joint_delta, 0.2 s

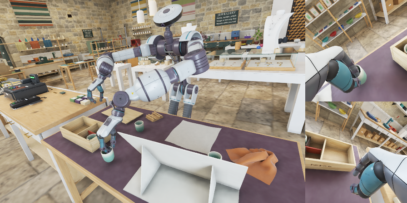R joints 102 50 -88 110 46 -82 83, 753 -210 1014, 0 -1 -100, 94 -34 0, 24, tips 21 36 153, 29 80 154, 6 80 154. L joints 106 35 -104 69 61 -47 55, 950 242 922, 0 0 -100, -100 -9 0, 2, tips 21 -47 153, 29 -67 154, 7 -72 154. Torso joints 501. Base. Camera 1232 878 1421, -64 -66 -39, -68 73 -11

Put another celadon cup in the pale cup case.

R498500499499499502500499t500500500i500500500m500499500 L524487504517505463517498t502475490i500516493m500509496 T501 B500500500
